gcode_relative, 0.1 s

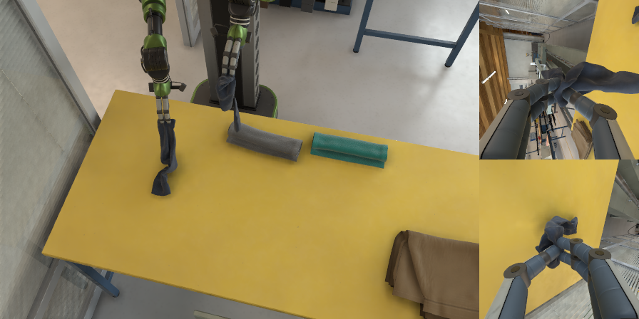R 516 -70 959, 63 17 -76, 73 20 65, 0, tips 0 -7 145, 12 6 147, -12 6 147. L 479 171 1242, 95 0 -31, -31 0 -95, 0, tips 0 10 145, 12 -5 147, -12 -5 147. Base. Camera 1323 444 2328, -45 -14 -88, -24 97 -3

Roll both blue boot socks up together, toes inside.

T1 G91 G1 X-8.5 Y-0.6 Z-5.5 A-0.1 B0.7 C-0.8 S0.0
